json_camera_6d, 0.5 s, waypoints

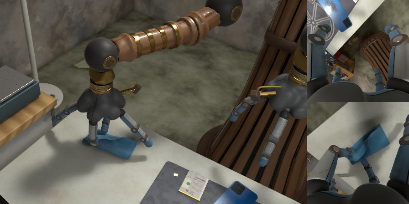R -156 98 942, -11 75 65, -24 61 -75, 34, tips 0 -26 179, 146 0 157, 0 27 179, -146 0 158. L 320 83 840, -11 75 65, -87 -39 31, 195, tips 0 110 179, 110 0 179, 0 -110 179, -110 0 179. Camera 1479, 11 -75 -65
{"right": {"position": [-0.156, 0.098, 0.942], "rotation": [0.964, 0.241, -0.115, -0.243, 0.612, -0.753], "gripper": 0.034, "thumb": [0.000, -0.026, 0.179], "index": [0.146, 0.000, 0.157], "middle": [0.000, 0.027, 0.179], "ring": [-0.146, 0.000, 0.158]}, "left": {"position": [0.320, 0.083, 0.840], "rotation": [-0.486, 0.527, -0.697, -0.867, -0.391, 0.308], "gripper": 0.195, "thumb": [0.000, 0.110, 0.179], "index": [0.110, 0.000, 0.179], "middle": [0.000, -0.110, 0.179], "ring": [-0.110, 0.000, 0.179]}}

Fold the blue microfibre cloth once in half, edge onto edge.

{"right": {"position": [-0.156, 0.101, 0.947], "rotation": [0.963, 0.243, -0.112, -0.242, 0.608, -0.756], "gripper": 0.031, "thumb": [0.000, -0.023, 0.179], "index": [0.146, 0.000, 0.157], "middle": [0.000, 0.025, 0.179], "ring": [-0.146, 0.000, 0.157]}, "left": {"position": [0.320, 0.083, 0.840], "rotation": [-0.486, 0.527, -0.697, -0.867, -0.392, 0.308], "gripper": 0.195, "thumb": [0.000, 0.110, 0.179], "index": [0.110, 0.000, 0.179], "middle": [0.000, -0.110, 0.179], "ring": [-0.110, 0.000, 0.179]}}
